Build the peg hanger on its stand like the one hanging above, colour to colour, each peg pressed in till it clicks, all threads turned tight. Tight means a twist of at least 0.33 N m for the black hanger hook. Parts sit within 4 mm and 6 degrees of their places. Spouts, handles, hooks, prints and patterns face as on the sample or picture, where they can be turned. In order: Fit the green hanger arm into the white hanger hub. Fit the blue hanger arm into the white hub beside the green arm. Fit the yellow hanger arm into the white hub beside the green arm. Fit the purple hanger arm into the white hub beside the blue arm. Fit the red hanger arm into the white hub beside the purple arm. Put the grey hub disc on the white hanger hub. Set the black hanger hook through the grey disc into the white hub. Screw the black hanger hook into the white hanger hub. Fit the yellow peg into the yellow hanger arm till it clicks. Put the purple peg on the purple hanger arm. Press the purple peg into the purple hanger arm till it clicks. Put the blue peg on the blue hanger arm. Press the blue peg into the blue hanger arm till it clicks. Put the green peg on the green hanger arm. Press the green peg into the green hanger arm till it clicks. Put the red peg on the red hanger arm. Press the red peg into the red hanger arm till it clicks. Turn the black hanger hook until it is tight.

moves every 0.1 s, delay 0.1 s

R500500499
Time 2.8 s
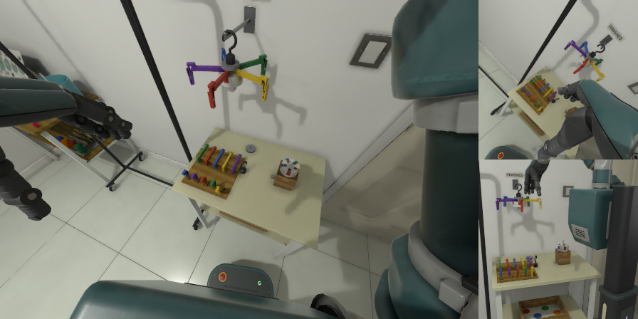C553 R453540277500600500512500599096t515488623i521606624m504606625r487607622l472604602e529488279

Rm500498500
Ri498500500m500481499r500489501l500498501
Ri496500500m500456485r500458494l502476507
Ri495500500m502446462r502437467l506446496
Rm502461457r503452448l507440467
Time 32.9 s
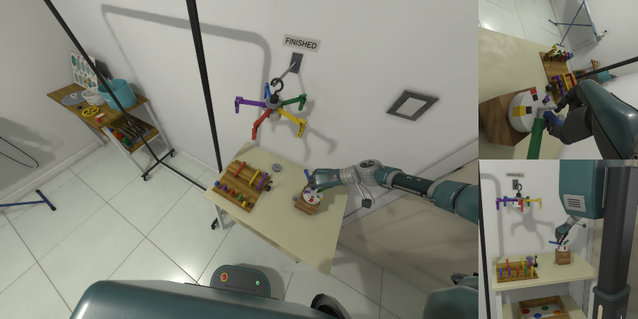C553 R587658335492593536400494496013t516527625i515565625m507544567r490541561l479540554e622562260

R476493506502503500500t499501500m499501504r500500502
R459502511504507500500t499502500m499501504r500500502l500499504
R448509513507511500500m500500502r500500502l500500502
R444513513508514499500m500500502r500500502
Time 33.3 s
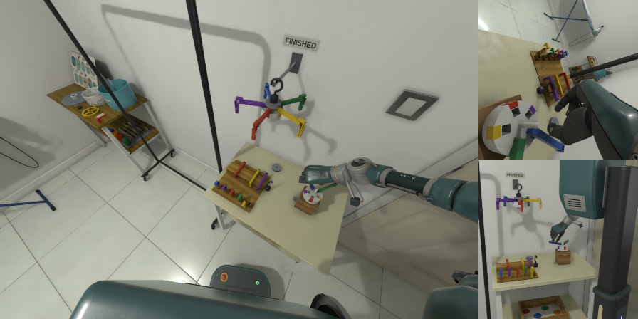C553 R573658339496591541400494504012t515528625i515566625m506544572r490541563l478539559e621562263

R444515513509515499500r500500502
R444516513509516498500m500500502
R444516513510517497500r500499501
R443516513510518497500m500499501r500499501
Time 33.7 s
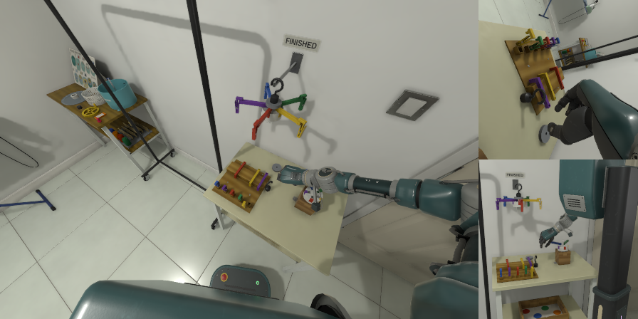C553 R552664345508586551403494525012t515528625i515566625m506544574r490541565l478539559e614569273

R443516513510517497500
R444517514510516496500
R446519514509515495500
R450522513507513496500
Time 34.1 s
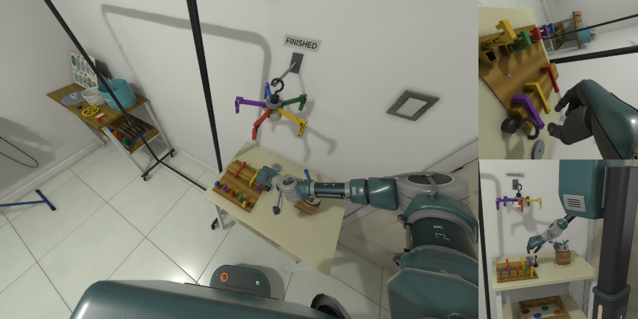C553 R531671351524578558411494545012t515528625i515566625m506543574r490540566l478539559e599583285

R461521509505510497500
R476518505504506498500e471522508
R489512502
hold
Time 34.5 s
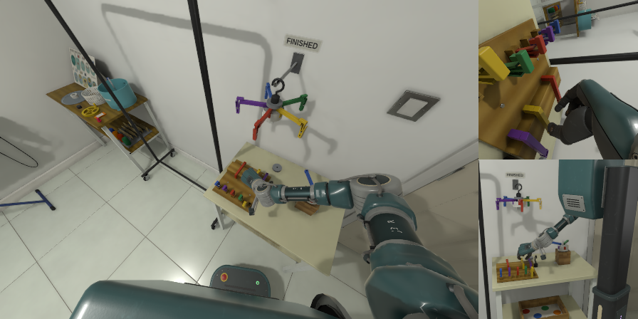C553 R521678354532574559416494553012t515528625i515566625m506543574r490540566l478539559e587593289

hold
hold
hold
R499506500
R500512500499500499500
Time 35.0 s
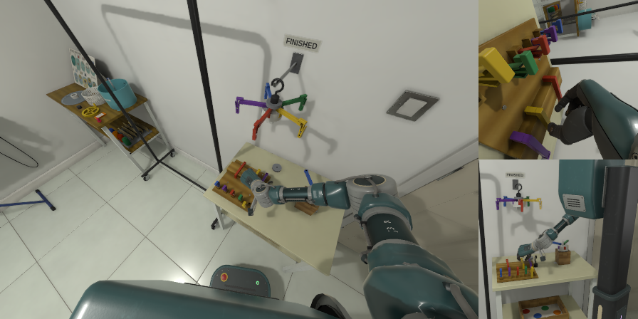C553 R520679354532574559416494553012t515528625i515566625m506543574r490540566l478539559e586593289

R500515499
R499511499t500503500i500497500
R499507498t500505500i500495500
R499503499t500505500i500495500
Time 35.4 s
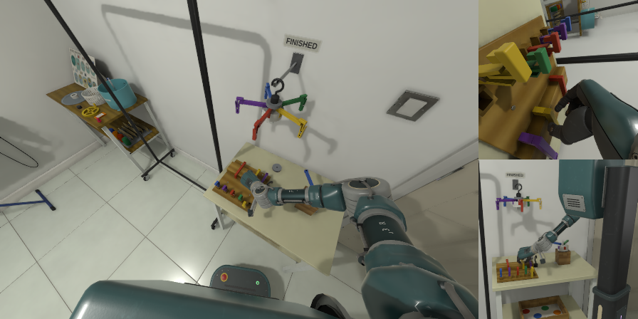C553 R521684354533575558416495553009t515530625i515564625m506543574r490540566l478539559e584596288

Rt500505500i501495500
Rt500505500i501495500
Rt500505500i501495500
Rt500502499i500498499
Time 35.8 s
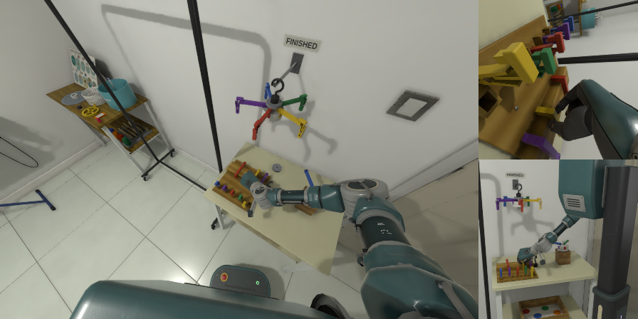C553 R521685354533574558416495553001t515535625i516559626m506543574r490540566l478539559e584597288

Rt501507497i501493497m500500499r500500499l500500499
Rt501511496i501489496m500500497r500500497l501500497
Rt502513496i502488496
R499496499m500500497r500500497l501501497
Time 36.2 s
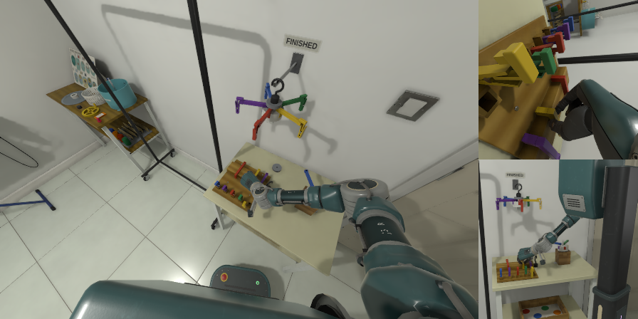C553 R521685354533574558416495553000t515536624i516558625m506544572r490540564l479539558e584597288

R499489499i502488496m500500497r500500497
R500485499500501500500t501512496m500500497r500500497l500500498
R502484498500504500500m500500497r500500497l500500498
R506484494501509500500e505493502
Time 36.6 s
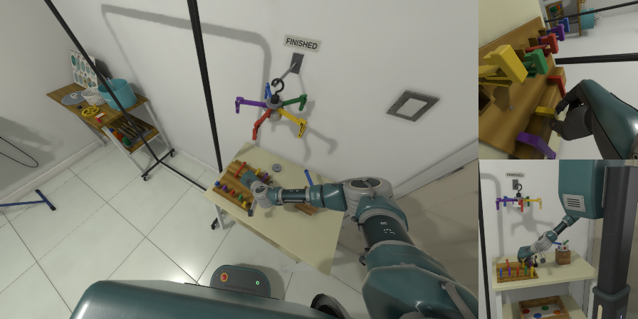C553 R521681354533575558416495554000t515536624i516557625m506544569r490540560l479540555e586594288

R512481489501515499500m500500497r500501497l500501498
R518479484501519499500
R522479481500521499500m500500497l500501498
R524481479500521499500m500500497r500501499
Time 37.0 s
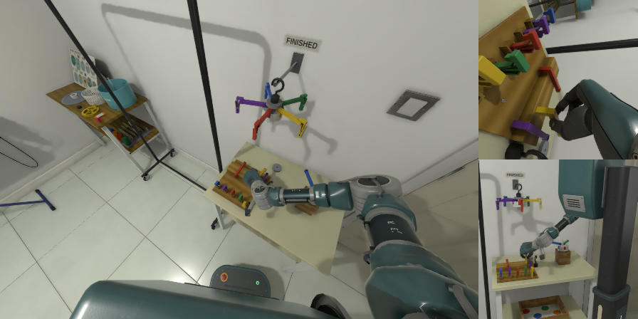C553 R527673349545574550429495570000t515536624i516557625m506544566r490541557l478541552e590592286

R525482479500521499500e509499493
R524483479501521499500
R524484480501521499500m500501499r499501499l500501499
R525485479500521499500
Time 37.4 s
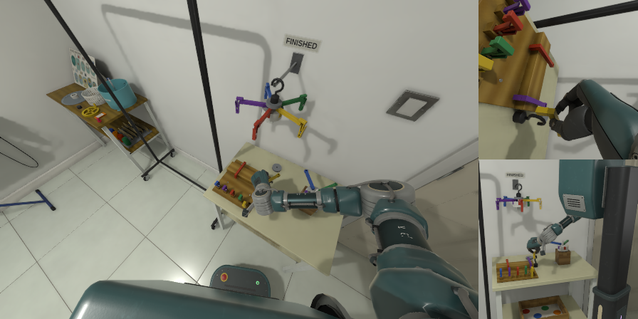C553 R538666341557574536453495588000t515536624i516557625m506544563r490542557l478541551e594593283

R525485480500521499500
R525485481500521498500e506500495
R525486482500521498500
R525486484500521498500
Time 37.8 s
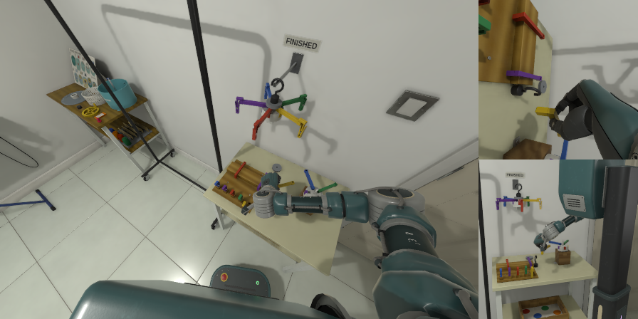C553 R549660332566573517480495598000t515536624i516557625m507545562r490542556l478542551e597593280

R525488484500521499500
R526488485500521499500
R526488486500520499500
R525489488500520498500e506498495
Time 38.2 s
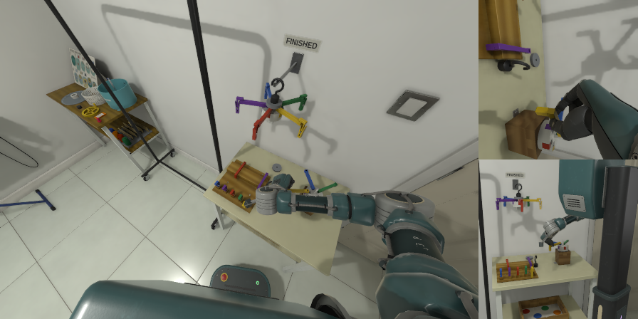C553 R560655325568573498509495600000t515536624i516557625m507545562r490542556l478542551e600594277

R526489489500521498500e506497496
R525490491500521499500e506494498
R526491492500521499500e506477510
R527492494500521499500e505465518
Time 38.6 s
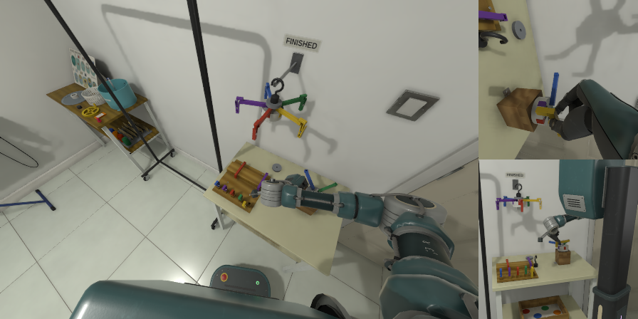C553 R570652320565572478536495593000t515536624i516557625m507545562r490542556l478542551e602590277

R528492496500521498500e505465517
R528494498499521499500e505473510
R528496500499521499500e504478507
R529499503500520499500e502481506
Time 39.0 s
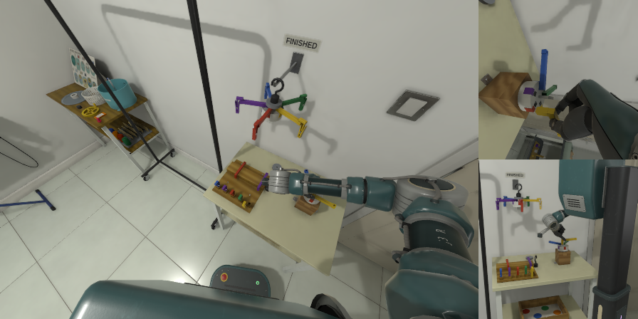C553 R582649318557571460562495578000t515536624i516557625m507545562r490542556l478542551e604578282

R529503506500517499500e501483506
R524507506500512500500
R515510505500506500500
R507509502
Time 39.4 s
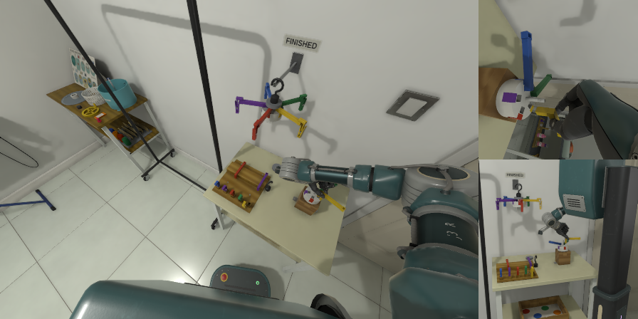C553 R592651320547571448577495564000t515536624i516557625m507545562r490542556l478542551e604575283

R502505501
R499502500
hold
hold
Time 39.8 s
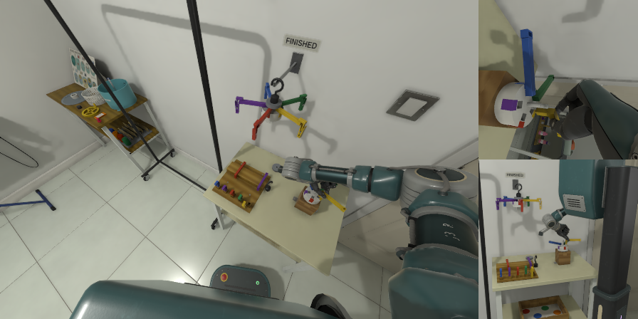C553 R593653321547571448577495563000t515536624i516557625m507545562r490542556l478542551e604576283

hold
R499500498501500501500
R499502497502499502500
R499503497502499503500
R499503498
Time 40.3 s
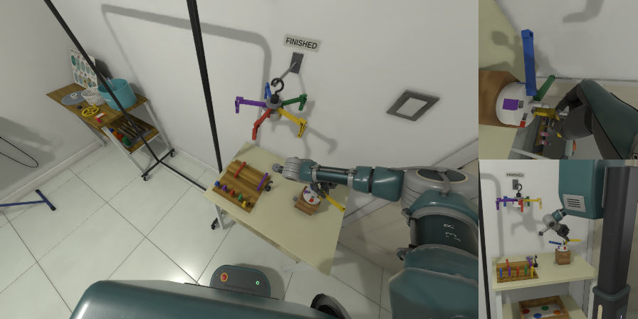C553 R593654321546573450577495564000t515536624i516557625m507545562r490542556l478542551e605576282

R499502499
R499502500
R499503500
R499504499
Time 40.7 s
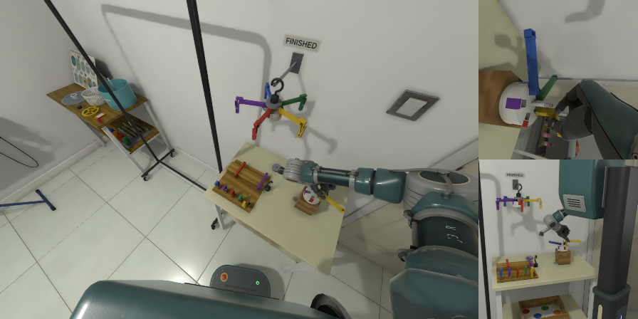C553 R593655321546574450577496564000t515536624i516557625m507545562r490542556l478542551e605576282

R499505499
R499505499
R499506499
R499506499
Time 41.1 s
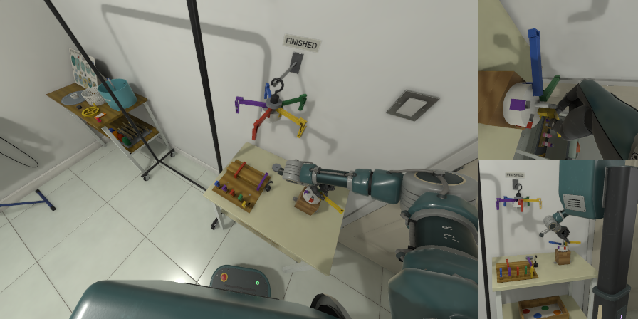C553 R593657321546574450577496564000t515536624i516557625m507545562r490542556l478542551e604578282

R499506499
R498505499
R498505499
R499505499
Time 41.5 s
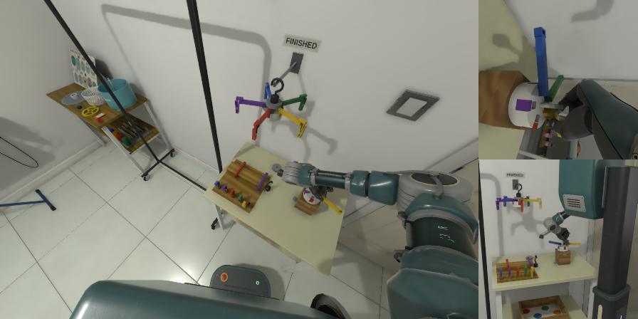C553 R593660321545574450577496564000t515536624i516557625m507545562r490542556l478542551e603579282

R499504499t501506498i501494498
R499503499t501500500i500499500
Rt500499500i500501500
Rt500499500i500502500
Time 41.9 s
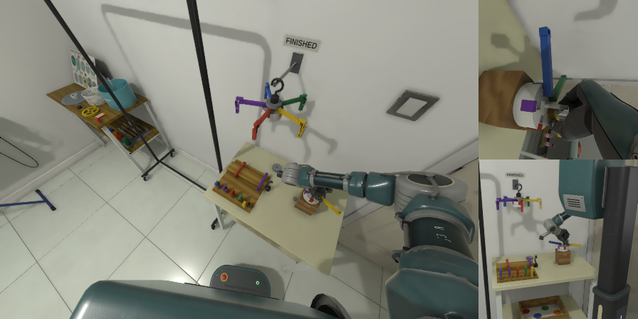C553 R593662321546574450577496564002t515535624i516558626m507545562r490542556l478542551e603580282

Rt500498500i500502500
Rt500498500i499503500
Rt500497500i499503500m500500501
Rm500500502r500498503l500499501
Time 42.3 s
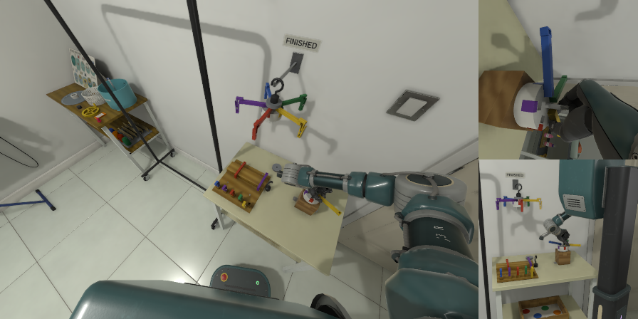C553 R593662321546574450577496564006t515532624i515561626m507545562r490542556l478542551e603580282

Ri500502500m500499507r500498506l501498505
Rm500499505r500499505l501498507
Rm500499507
Rm500500505r500500502
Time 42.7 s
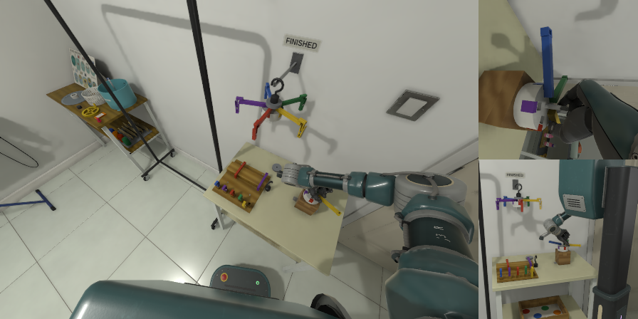C553 R593662321546574450577496564008t515531624i515564626m507544568r490540561l478540556e603580282

Rm500500505r500500502l500500502
Rr500500502
Rr500500502
R499498499t501497500i500502500r500500502l501499501
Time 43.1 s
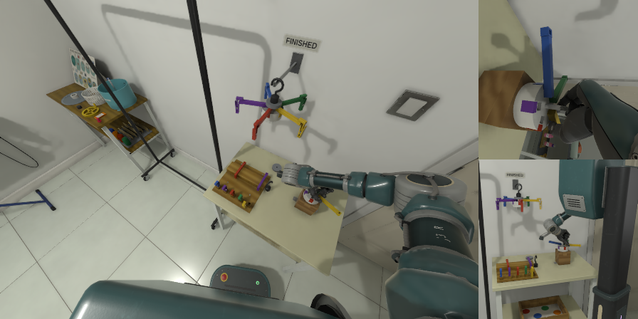C553 R593662321546574450577496564008t515531624i515564626m507543574r490540564l478540559e603580282

R499492499r500500502
R499486500t500498500e503490501
R499481501501499500500
R499478503501498500500
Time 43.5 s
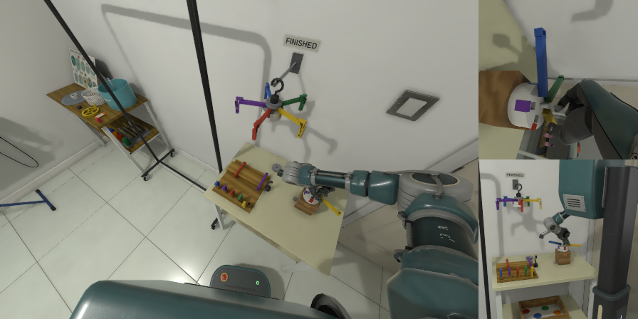C553 R593658321546574451577495564011t515528624i515565626m507544574r490540566l479539560e604577282

R500475507503492502500
R501472512505486505500
R500474514505482506500
R499477514505481507500
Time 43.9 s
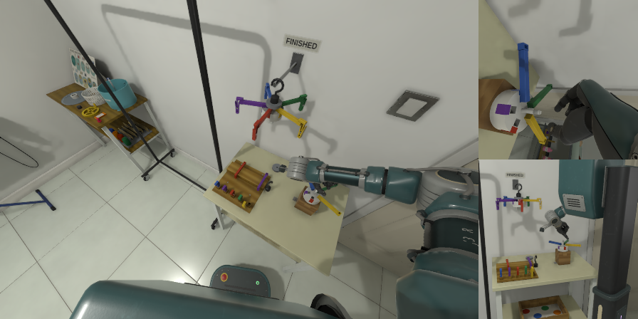C553 R594648326549579463565496576011t515528624i515566626m507544574r490540566l479539560e610570278

R498482514505481507500
R497484514505481508500e517481481
R495486513504481508500e515485481
R494487513504481508500e515487479
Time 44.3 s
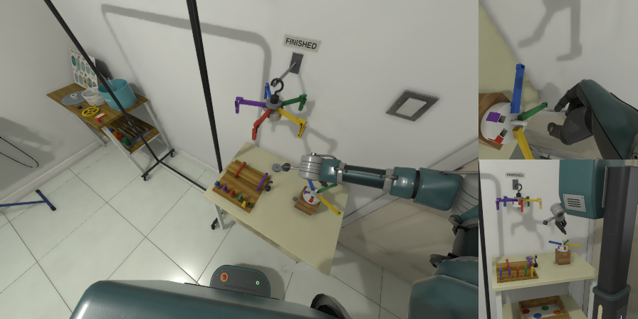C553 R593641333548586481543496590012t515528624i515566626m507544574r490540566l479539560e616563271

R493489512503481508500
R492490512503481508500
R490492511502481509500
R489493510501481509500
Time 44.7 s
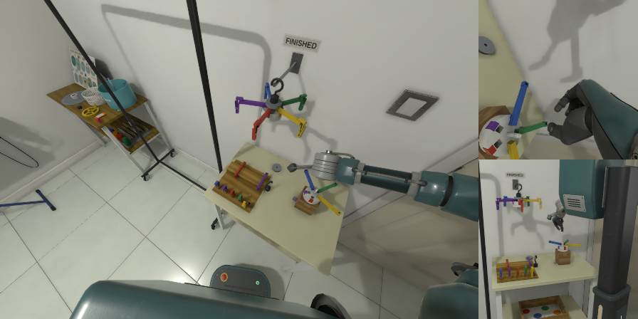C553 R590637338541591496518496598012t515528624i515566626m507544574r490540566l479539560e621560264

R488494509501481509500
R486495509501481509500
R484497509500481509500
R483499508499481509500e502492496
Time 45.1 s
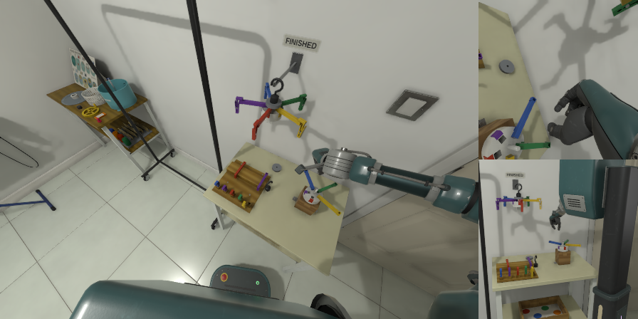C553 R584636343530595506492496600012t515528624i515566626m507544574r490540566l479539560e623558258

R482501507498481509500e501494498
R480502507498481509500e500495501
R478504506497481509500e498495506
R476506505497481509500
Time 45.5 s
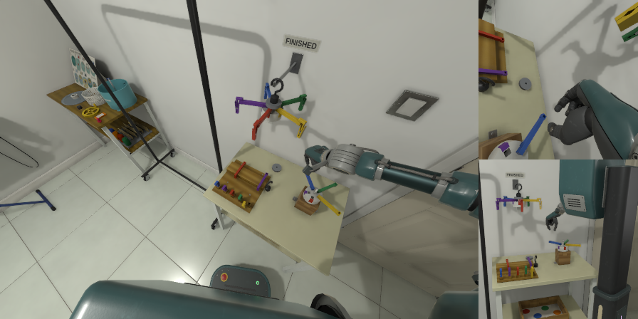C553 R576637346516598509466497594012t515528624i515566626m507544574r490540566l479539560e623556259

R474508504496481508500
R472511504496482508500
R470513504496482507500e488499524
R468517502495481507500e487509523
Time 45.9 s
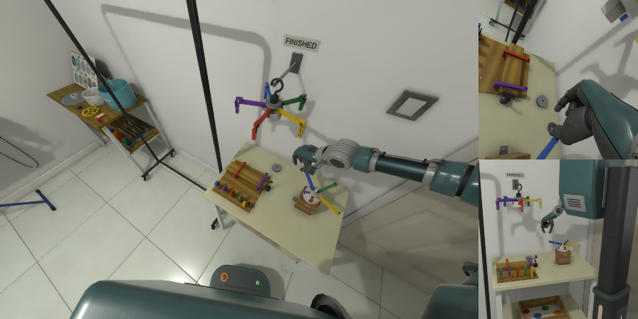C553 R565641348504600506443497582012t515528624i515566626m507544574r490540566l479539560e619553267

R464520501494481507500e486521522
R460524501494481507500e483532522
R456530499494481506500e479538523
R455535498495483505500e475540523
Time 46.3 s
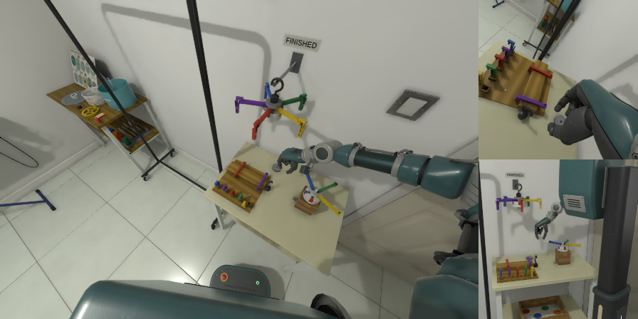C553 R550651349495600497424498565012t515528624i515566626m507544574r490540566l479539560e612564277

R456540497497488504500e473537522
R459543496498494502500e473534518
R466544496e474531514
R473543496e476530510
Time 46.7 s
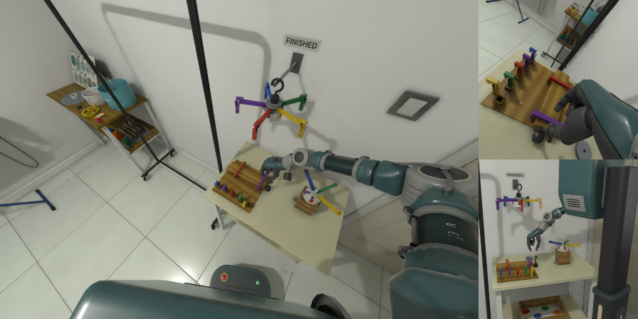C553 R534668347492599492417498556012t515528624i515566626m507544574r490540566l479539560e601578285

R484533497
R491522498
R497510499
hold
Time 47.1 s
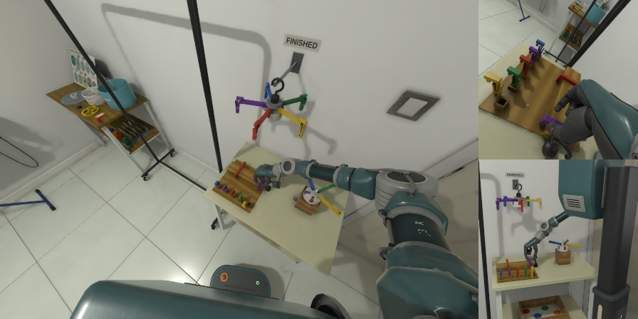C553 R530678347492599492417498556012t515528624i515566626m507544574r490540566l479539560e596585286

hold
hold
R500505500501500500500
R500510500
R499513499
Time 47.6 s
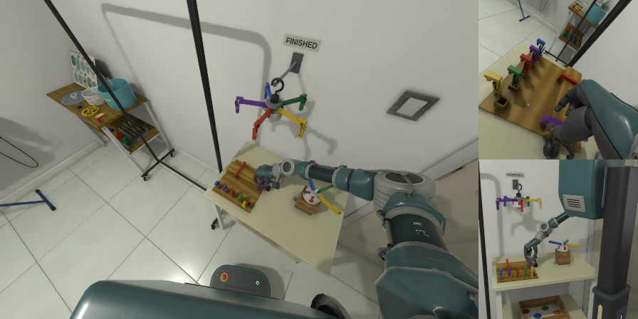C553 R530680347492599493417497556012t515528624i515566626m507544574r490540566l479539560e596587285

R499509500t500503500i500496500
R499506499t500506500i500494500
R499502500i500494500
Rt500505500i501494500
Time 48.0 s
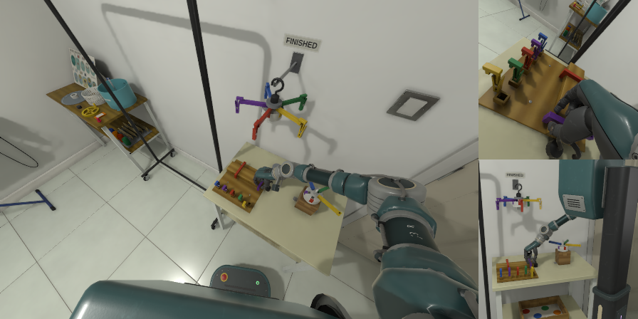C553 R530684348492599493417497556005t515532624i515561626m507544574r490540566l479539560e594589285

R498500499t500504500i501494500
Rt500502500
Rt501505498i501494498
Rt501510497i501490496m500500497r500500497l500500498
